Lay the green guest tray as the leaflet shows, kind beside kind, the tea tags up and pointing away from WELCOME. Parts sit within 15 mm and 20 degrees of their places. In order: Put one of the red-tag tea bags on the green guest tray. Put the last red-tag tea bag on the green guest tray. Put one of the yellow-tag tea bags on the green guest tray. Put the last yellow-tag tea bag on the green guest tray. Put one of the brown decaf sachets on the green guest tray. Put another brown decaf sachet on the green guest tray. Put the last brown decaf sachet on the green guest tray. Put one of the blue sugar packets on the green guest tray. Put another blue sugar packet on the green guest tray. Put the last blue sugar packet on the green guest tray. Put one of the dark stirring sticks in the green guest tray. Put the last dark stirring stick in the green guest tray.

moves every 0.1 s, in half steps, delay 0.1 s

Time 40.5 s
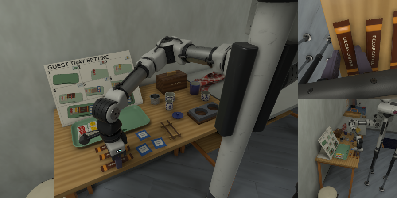C531 R465635355500600500451500587026e517554426

hold
hold
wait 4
R498502499
R500488500
R500472500
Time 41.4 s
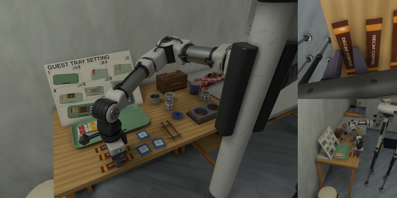C531 R465635355500600500452500588022e517554425

R499462502e502474504
R499464502
R498476499
R500490500500500500497
R500500500500500500509
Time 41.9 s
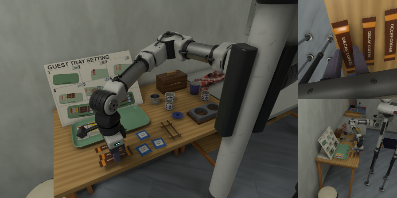C531 R464628355500600500452500588023e518549426

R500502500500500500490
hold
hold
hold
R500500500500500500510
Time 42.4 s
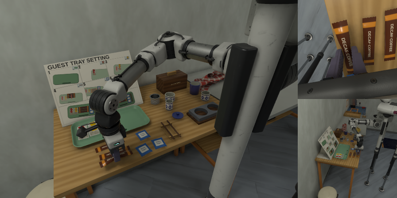C531 R464628355500600500452500588012e518549426

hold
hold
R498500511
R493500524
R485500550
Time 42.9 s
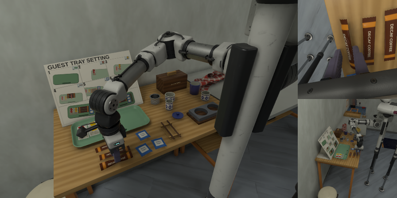C531 R464628356500600500452500588022e518549426

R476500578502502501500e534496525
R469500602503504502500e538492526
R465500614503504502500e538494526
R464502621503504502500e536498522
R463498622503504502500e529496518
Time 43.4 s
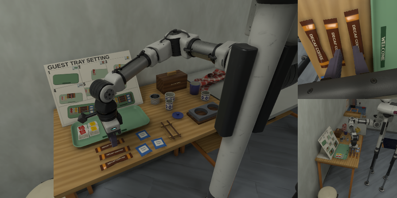C531 R458628376499600501453499588022e526549432

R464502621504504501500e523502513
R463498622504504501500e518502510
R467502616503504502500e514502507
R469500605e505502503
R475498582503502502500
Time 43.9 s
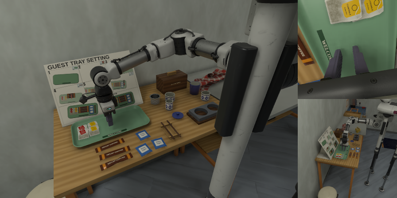C531 R448628407499600504457496590022e532549436

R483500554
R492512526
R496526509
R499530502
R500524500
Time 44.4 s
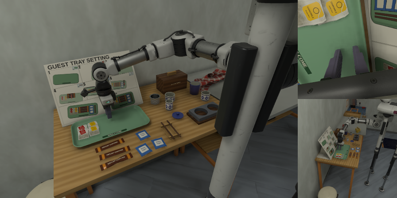C531 R444630420498600505457495590022e532551436

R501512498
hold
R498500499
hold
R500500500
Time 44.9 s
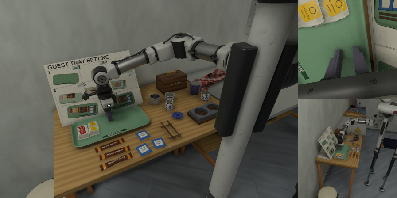C531 R444633420497600505457494590022e532553435

R504488491
R508474474
R517468444498500499500e501476503
R525476413498498499507e497474498
R532488389497498498500e491486496
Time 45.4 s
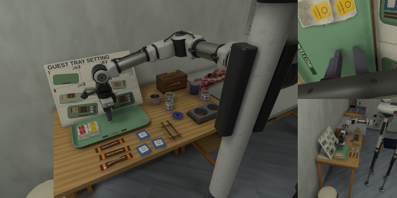C531 R446629414498600505457495590022e533550436

R537498375497498498500
R538498373497498498500
R539502372495496497500
R536498372
R538500373496498499500
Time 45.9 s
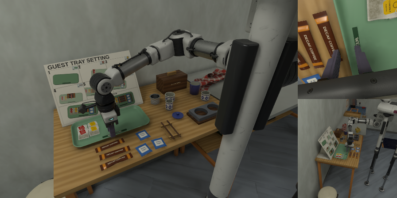C531 R455627383499600502455497589029e529550433

R535504386496498499500e456486472
R529508408497498498500e456484472
R518520442e469498479
R509538470
R502538489
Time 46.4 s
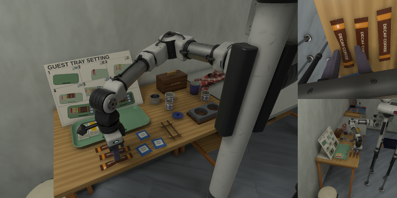C531 R463630358500600501454500589029e519550427

R501528496
R500514500
hold
hold
R501504503500500500487
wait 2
